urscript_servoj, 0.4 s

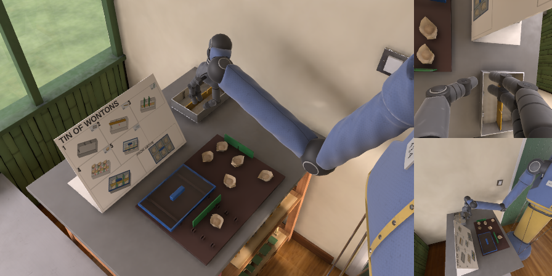R joints 14 14 26 97 47 -112 -43, 672 -637 122, 24 6 -97, 85 -50 17, 21, tips 0 -23 176, 15 21 178, -15 21 178. Torso joints 929. Base. Camera 417 464 1171, 14 -65 -74, -98 -21 0
servoj([0.2385, 0.2478, 0.4529, 1.6998, 0.8281, -1.9521, -0.7430])
rq_move(220)
set_thumb([0.000, -0.023, 0.176])
set_index([0.015, 0.021, 0.178])
set_middle([-0.015, 0.021, 0.178])
set_torso([0.929])
set_base([0.000, 0.000, 0.0000])

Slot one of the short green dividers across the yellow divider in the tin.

servoj([0.0846, 0.2384, 0.2380, 1.9233, 0.8471, -1.9182, -0.5064])
rq_move(218)
